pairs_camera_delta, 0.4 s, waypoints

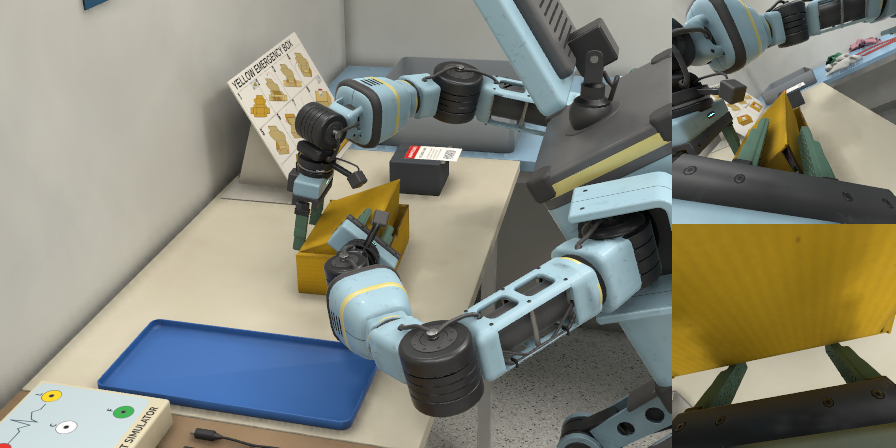R -52 13 1793, -13 88 45, -24 41 -88, 100. L 71 1 1693, 25 -43 87, 78 62 9, 39. Base. Camera 1690, -4 -90 -42

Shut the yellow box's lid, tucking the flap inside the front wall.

R: position x=+0 y=+0 z=+0 | L: position x=+2 y=+2 z=+0 rotation rx=-0.2 ry=+0.0 rz=+0.0 grip=-2 | base forward=+0 left=+0 turn_left=+0.0
